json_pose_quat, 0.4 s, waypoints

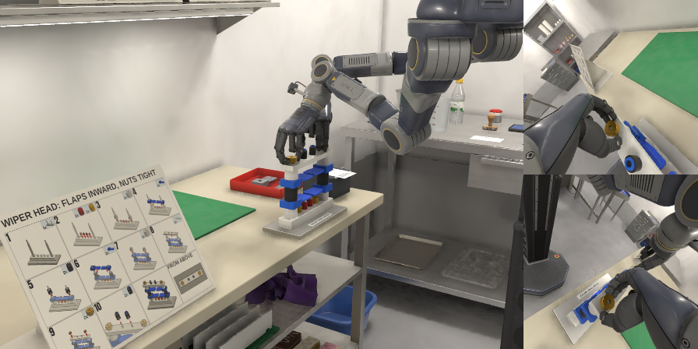R 523 -148 1087, 0 1 -100, -40 92 1, 32, tips 15 23 125, 24 70 125, 6 70 125, -10 41 66, -21 39 59. L 524 29 1087, 0 0 -100, -25 -97 0, 31, tips 16 -23 124, 24 -70 126, 7 -70 126, -10 -40 66, -22 -39 59. Base. Camera -305 1421 1509, 53 -80 -28, -83 -55 0
{"right": {"position": [0.523, -0.148, 1.087], "rotation": [0.001, -0.204, 0.979, 0.006], "gripper": 0.032, "thumb": [0.015, 0.023, 0.125], "index": [0.024, 0.070, 0.125], "middle": [0.006, 0.070, 0.125], "ring": [-0.010, 0.041, 0.066], "little": [-0.021, 0.039, 0.059]}, "left": {"position": [0.524, 0.029, 1.087], "rotation": [0.002, -0.992, 0.128, -0.001], "gripper": 0.031, "thumb": [0.016, -0.023, 0.124], "index": [0.024, -0.070, 0.126], "middle": [0.007, -0.070, 0.126], "ring": [-0.010, -0.040, 0.066], "little": [-0.022, -0.039, 0.059]}, "base": [0.000, 0.000, 0.000]}

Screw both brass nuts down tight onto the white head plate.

{"right": {"position": [0.521, -0.150, 1.089], "rotation": [0.001, -0.205, 0.979, 0.003]}, "left": {"position": [0.521, 0.029, 1.088], "rotation": [0.001, -0.992, 0.129, 0.000], "thumb": [0.015, -0.023, 0.124], "index": [0.024, -0.069, 0.126], "little": [-0.021, -0.039, 0.058]}}
